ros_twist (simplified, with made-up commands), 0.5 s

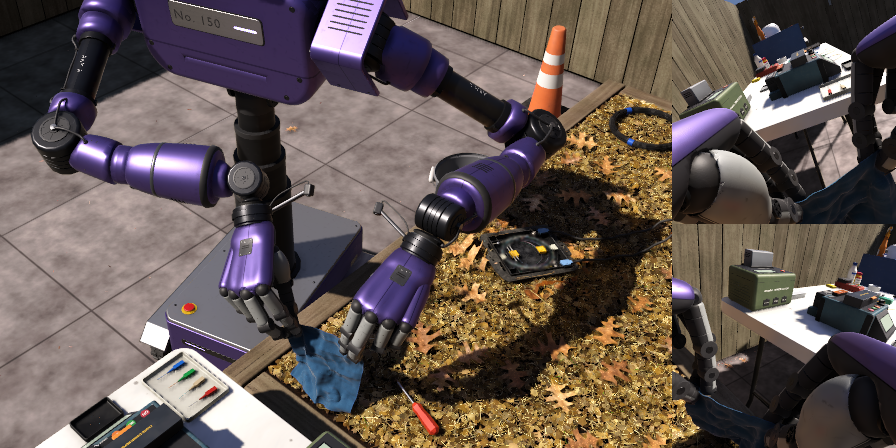R 572 414 726, 3 45 -89, 98 16 12, 0, tips 27 69 219, 42 88 220, 12 89 220, -18 75 98, -39 74 89. L 564 571 727, 25 -23 -94, -97 -1 -26, 0, tips 26 -71 219, 42 -91 220, 11 -90 220, -18 -75 98, -39 -73 89. Camera 1665 1085 2066, -69 -35 -63, -45 89 0

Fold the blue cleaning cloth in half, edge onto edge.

right_twist: {linear: {x: -0.124, y: -0.006, z: -0.071}, angular: {x: -0.05, y: -0.05, z: -0.01}}
right_gripper: {position: 0.000}
right_thumb: {thumb_x: 0.000, thumb_y: 0.000, thumb_z: 0.000}
right_index: {index_x: 0.000, index_y: 0.000, index_z: 0.000}
right_middle: {middle_x: 0.000, middle_y: 0.000, middle_z: 0.000}
right_ring: {ring_x: 0.000, ring_y: 0.000, ring_z: 0.000}
right_little: {little_x: 0.000, little_y: 0.000, little_z: 0.000}
left_twist: {linear: {x: -0.124, y: -0.006, z: -0.071}, angular: {x: 0.01, y: -0.07, z: 0.00}}
left_gripper: {position: 0.000}
left_thumb: {thumb_x: 0.000, thumb_y: 0.000, thumb_z: 0.000}
left_index: {index_x: 0.000, index_y: 0.000, index_z: 0.000}
left_middle: {middle_x: 0.000, middle_y: 0.000, middle_z: 0.000}
left_ring: {ring_x: 0.000, ring_y: 0.000, ring_z: 0.000}
left_little: {little_x: 0.000, little_y: 0.000, little_z: 0.000}
